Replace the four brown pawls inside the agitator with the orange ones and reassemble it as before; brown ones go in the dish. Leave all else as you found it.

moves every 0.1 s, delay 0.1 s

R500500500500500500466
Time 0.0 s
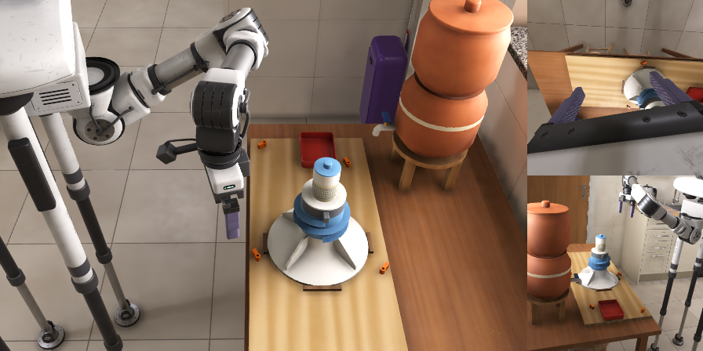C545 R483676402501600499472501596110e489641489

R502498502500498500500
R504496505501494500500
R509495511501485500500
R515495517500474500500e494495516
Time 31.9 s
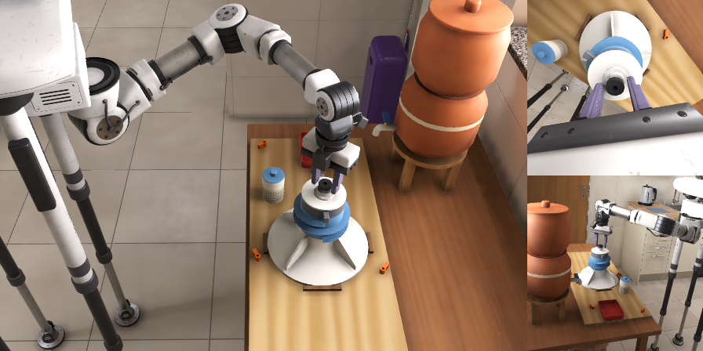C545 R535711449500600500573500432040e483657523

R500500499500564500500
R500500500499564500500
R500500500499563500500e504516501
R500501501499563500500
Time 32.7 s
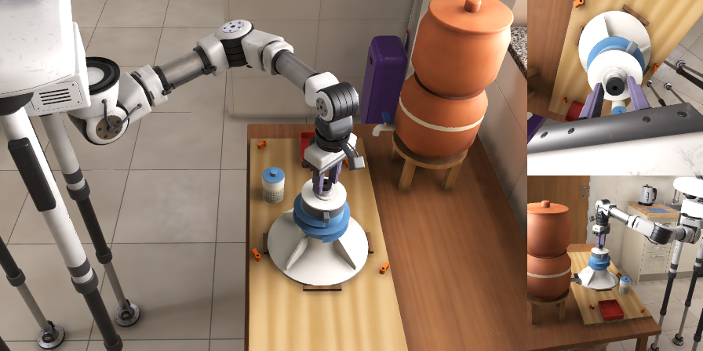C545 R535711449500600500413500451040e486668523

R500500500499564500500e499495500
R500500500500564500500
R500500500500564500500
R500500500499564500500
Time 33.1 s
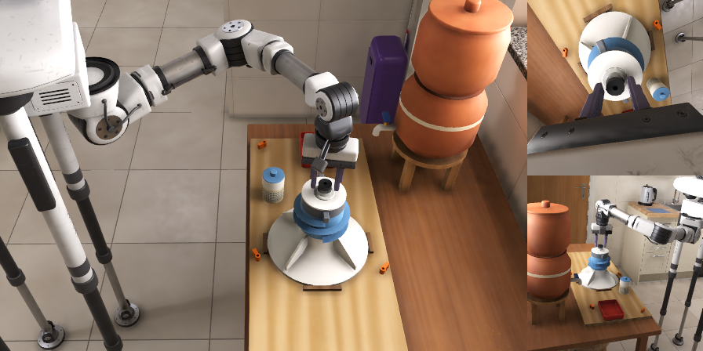C545 R535711449500600500403500526040e486667523

R500500500500563501500e499496500
R500500500500563500500
R500499500500564500500
R500501500499564500500
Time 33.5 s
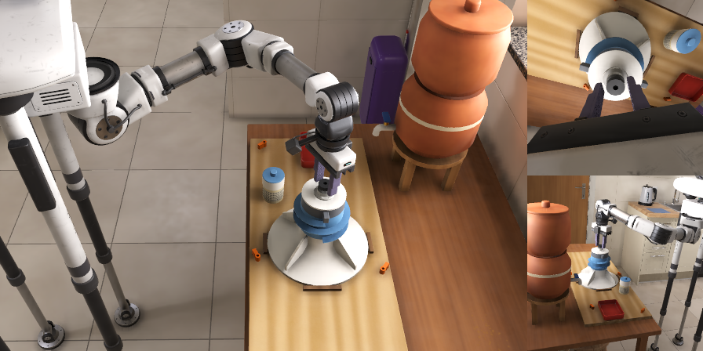C545 R535711449500600500459500591040e486667523

R500501500500564500500
R500500500500564500500
R500499500500564500500
R500500500500551500483
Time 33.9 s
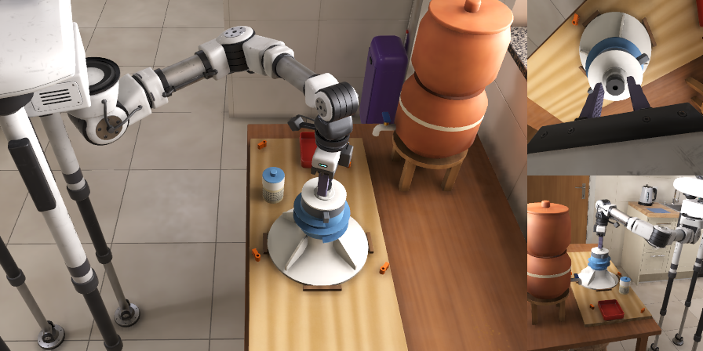C545 R535711449500600500554500584040e487672523

R500500500500527500500
R500500499500508500500
R500500500
hold
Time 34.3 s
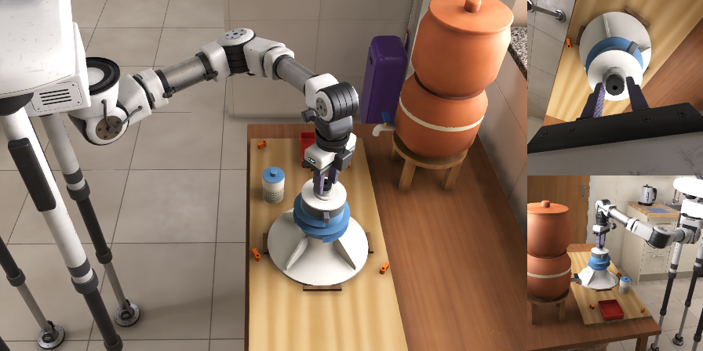C545 R535711449500600500573500569030e487672523

hold
R500500500500487500500
R500500500500463500491e496484502
R500500500500444500500e494474502
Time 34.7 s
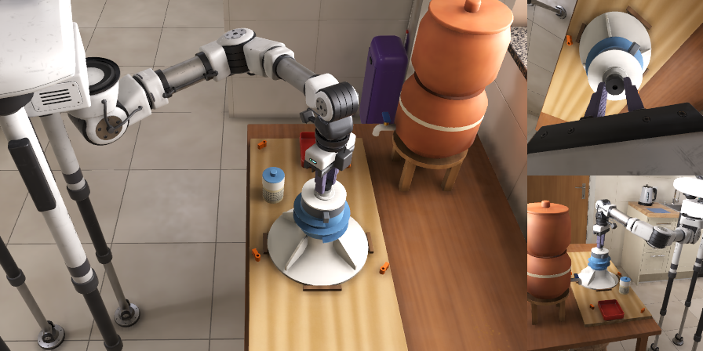C545 R535711449500600500564500577029e487672523

R500500500501437500500
R499500500501436500500
R499500500500436500500
R499500500501436500500
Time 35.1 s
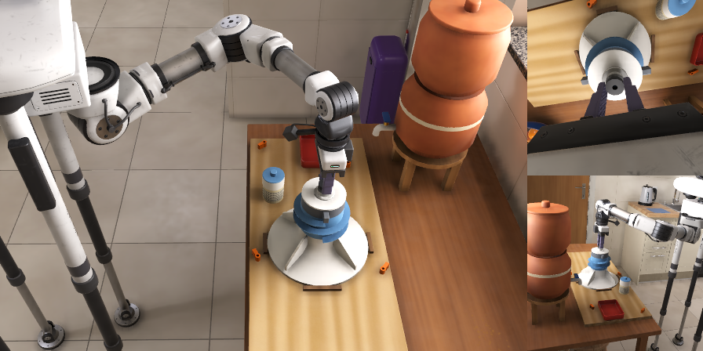C545 R535711449500600500483500599029e485664524

R499500500501436501500
R500500500501436500500e498492499
R500500500501437500500
R500500499500437501500
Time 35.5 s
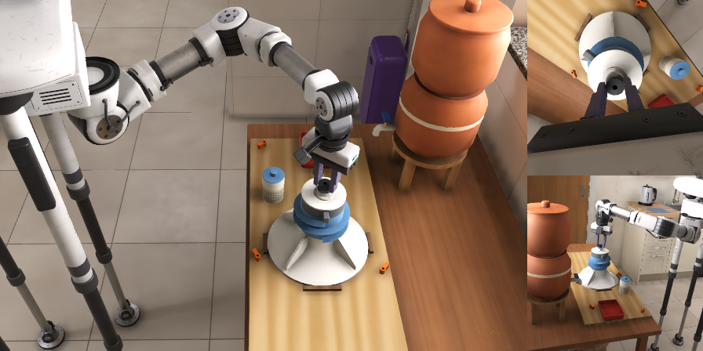C545 R535711449501600500413501549029e484659523

R500500499500436500500
R500500499500436500500
R500500500500436500500
R500500500501436500500e498493498
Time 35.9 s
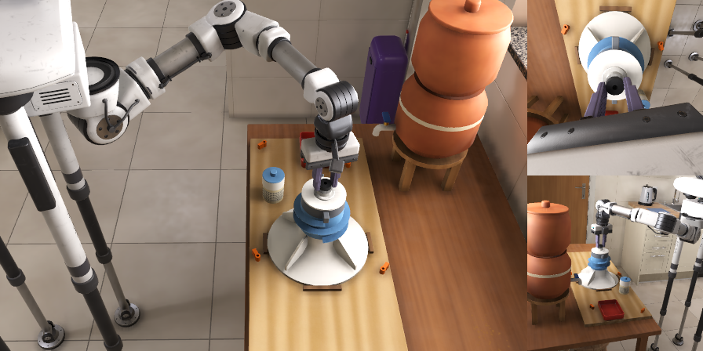C545 R535711449501600500406500465029e482655523

R501500500501436501500e502503499
R501500500500436500500e502505500
R501500500500436500500
R500500500501436500500e501502500
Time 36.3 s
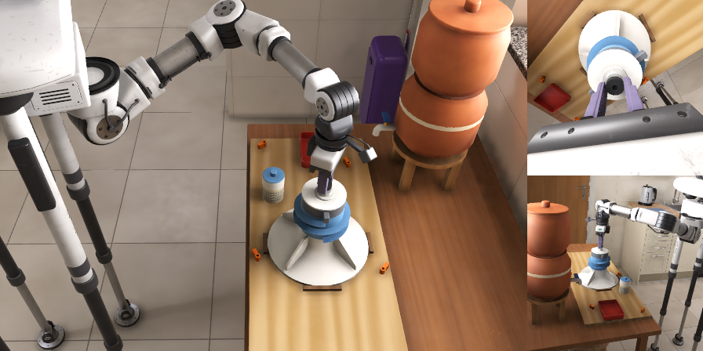C545 R535711449500600500468500405029e482654522

R501500500501436500500
R500500500501436500500e501502500
R500500500501436500500e501501499
R500500501501436500500
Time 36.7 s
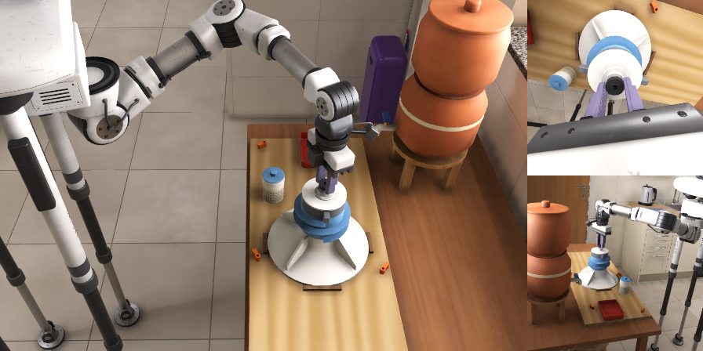C545 R535710449500600499554499416029e482653522

R500500501501436500500e501501499
R500500501501436501500e501501499
R500500501501436501500
R500500501501449501500
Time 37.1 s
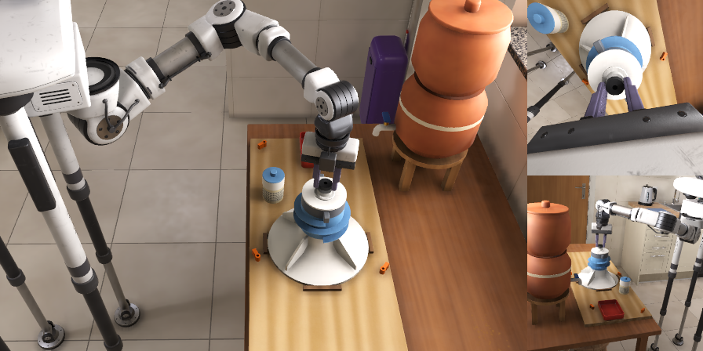C545 R535710449501600499599499488029e482654523

R499500501501472501500
hold
hold
hold
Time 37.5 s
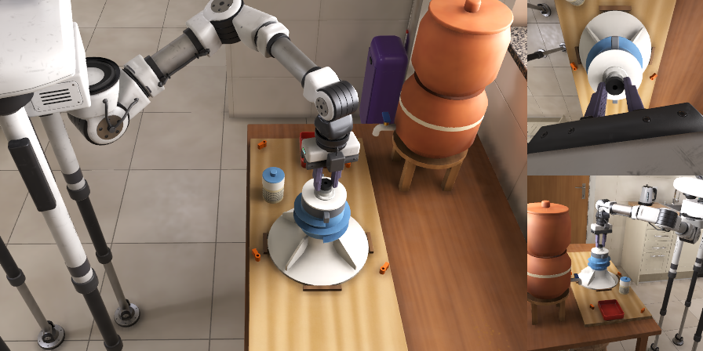C545 R535710449501600500597499524029e481650522

R499500501501501501511
hold
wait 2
R500500500
hold
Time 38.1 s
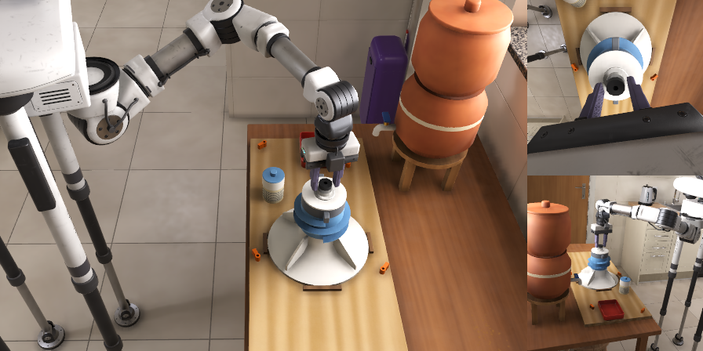C545 R535710449500600500597500523040e481650522

R500500499500513500500
R500500500499537500500
R500500499499556500500e505518504
R500501500499563500500
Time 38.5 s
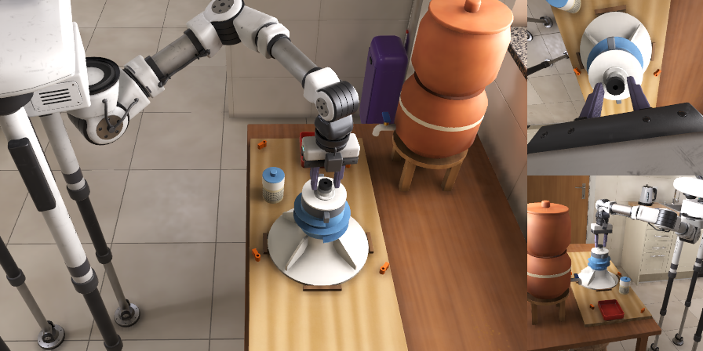C545 R535710449500600500600500502040e481652522

R501501499500564500500
R500500500500564500500
R500499500500564500500
R500500500499563500500
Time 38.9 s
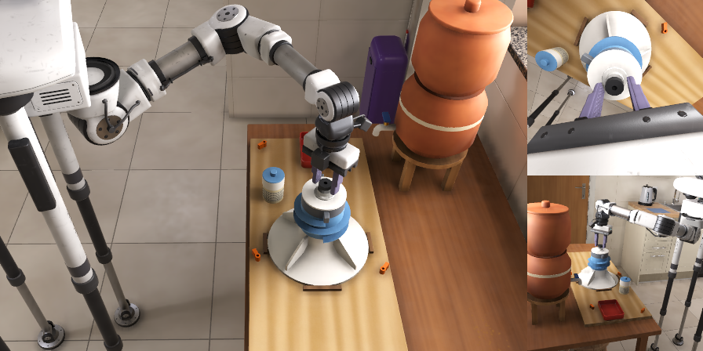C545 R535711449500600500565500424040e484658523

R500500500499563500500
R500500500499564500500
R500500500500564500500
R500501500500564500500
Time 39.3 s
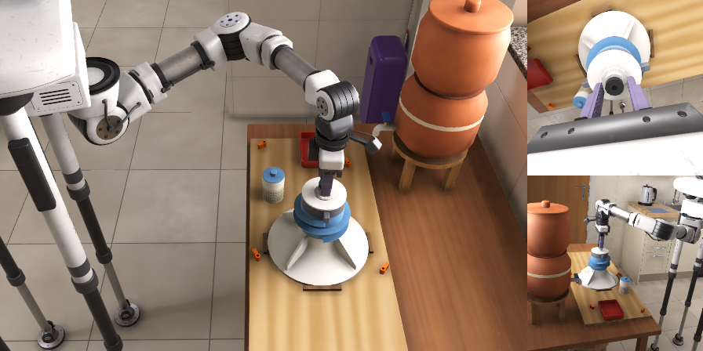C545 R535710449500600500472500404040e485664523

R500500500500564500500e503513500
R500500500499564500500
R500500500499564500500
R500500500500564500500e499495500
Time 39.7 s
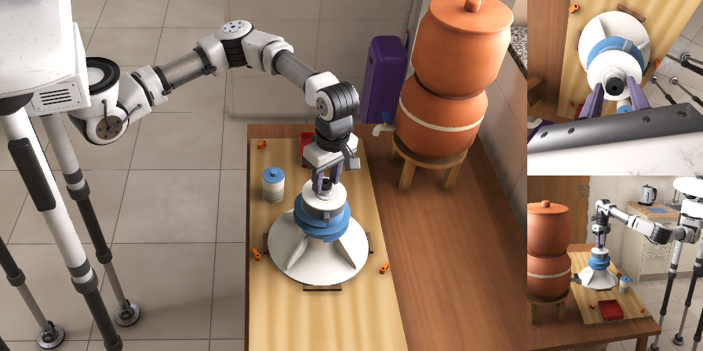C545 R535710449500600500413500451040e486668523

R500500500500564500500
R500499500500564500500
R500501500499564500500
R500501500500564500500e500497499
